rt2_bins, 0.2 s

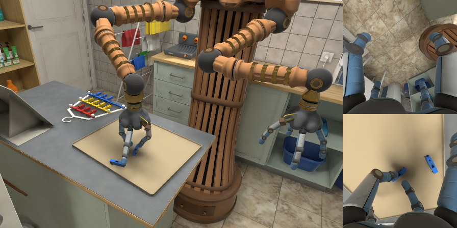R 684 -247 55, 0 0 -100, 16 -99 0, 20, tips 0 -20 179, 146 0 157, 0 20 179, -146 0 157. L 580 377 150, 0 0 -100, 0 -100 0, 195, tips 0 110 179, 110 0 179, 0 -110 179, -110 0 179. Base. Camera 1440 141 704, -83 -25 -50, -32 94 6

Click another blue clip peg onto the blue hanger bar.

0 128 128 125 128 128 128 229 128 128 128 128 128 128 128 128 128 128 128 128 128 128 128 128 128 128 0 128 128 128 128 128 128 128 128 128 128 128 128 128 128 128
